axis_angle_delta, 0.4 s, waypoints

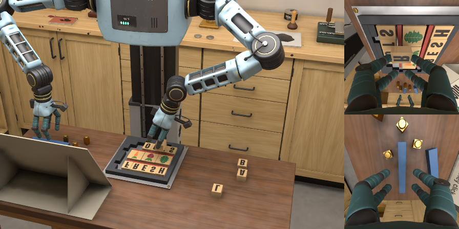R 270 -317 65, 0 0 -100, 100 -9 0, 46, tips 19 -31 131, 19 31 131, -19 31 131, -19 -31 131. L 284 89 91, -3 -33 -94, 100 -10 0, 35, tips 19 25 131, 19 -26 131, -19 -15 128, -19 16 129. Base. Camera 1584 391 991, -84 -16 -51, -19 98 0

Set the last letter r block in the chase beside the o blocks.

right position: 0.0 -0.1 0.0; thumb: 0.0 0.0 0.0; index: 0.0 0.0 0.0; middle: 0.0 0.0 0.0; ring: 0.0 0.0 0.0
left position: -4.2 -8.5 -1.5; rotation: -0.79 -0.21 0.58 0.7; gripper: 2.1; thumb: 0.0 -0.4 -0.1; index: 0.0 0.7 -0.2; middle: 0.0 -0.5 0.2; ring: 0.0 0.5 0.2
base: 0.0 0.0 0.0
